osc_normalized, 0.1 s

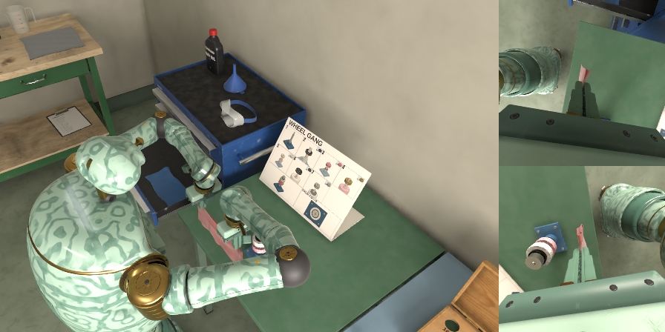R 375 -103 995, 0 2 -100, -100 0 0, 2. L 368 103 997, 0 25 -97, 100 -1 0, 2. Base. Camera -32 -755 2050, 42 60 -68, 82 -57 0

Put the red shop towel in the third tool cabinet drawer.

[0.000, 0.000, 0.000, 0.000, 0.000, 0.000, 0.96, 0.000, 0.000, 0.000, 0.000, 0.000, 0.000, 1.00, 0.001, 0.161, 0.000]
